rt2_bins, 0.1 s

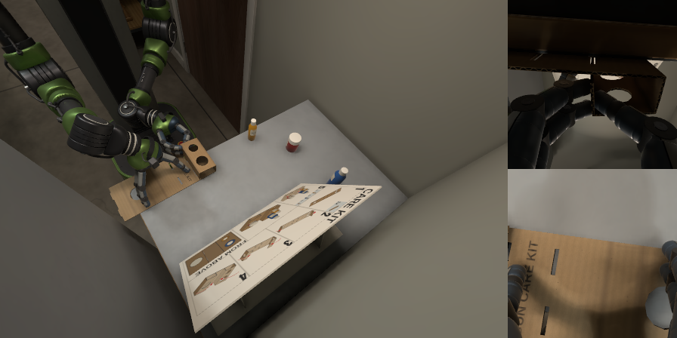R 643 -62 19, 50 8 -86, 22 -97 4, 126, tips 0 -75 145, 12 74 147, -12 74 146. L 562 32 33, 100 0 8, 0 100 3, 0, tips 0 8 143, 12 -7 146, -12 -4 145. Base. Camera 1004 -68 687, -35 34 -88, 57 81 9

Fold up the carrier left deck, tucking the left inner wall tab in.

0 128 128 128 128 128 128 19 128 128 128 128 128 128 128 128 128 128 128 128 128 128 128 255 128 128 128 128 128 128 128 128 128 128 128 128
